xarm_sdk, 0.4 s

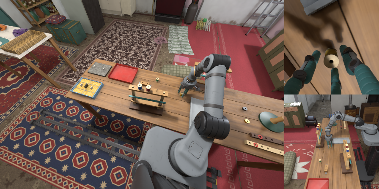R 611 -17 35, 0 0 -100, -95 -30 1, 48. Base. Camera 5 190 854, 49 17 -86, 32 -95 0
arm.set_servo_cartesian([611.0, -17.4, 35.1, 179.7, -0.1, -72.5])
arm.set_gripper_position(320)
base.move(0.0, 0.0, 0.0)

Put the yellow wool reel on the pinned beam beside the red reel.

arm.set_servo_cartesian([611.3, -17.4, 23.9, 180.0, -0.2, -72.5])
base.move(0.0, -0.2, 0.0)
